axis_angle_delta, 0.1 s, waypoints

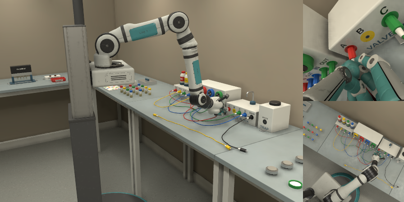R 707 -2 50, 83 36 -43, -47 3 -88, 19, tips 0 30 93, 10 3 146, -2 -8 132, 7 -11 112, -8 0 147. Base. Camera -125 -1477 578, 25 93 -27, 96 -27 -3

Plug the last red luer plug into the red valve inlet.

position: 0.6 0.0 0.1; rotation: 0.09 -0.96 -0.25 0.7; gripper: 2.0; thumb: 0.0 -0.3 0.5; index: 0.0 -0.3 0.1; middle: -0.2 -0.1 -0.1; ring: 0.3 -0.3 -0.7; little: 0.3 -0.2 -0.1
base: 0.0 0.0 0.0
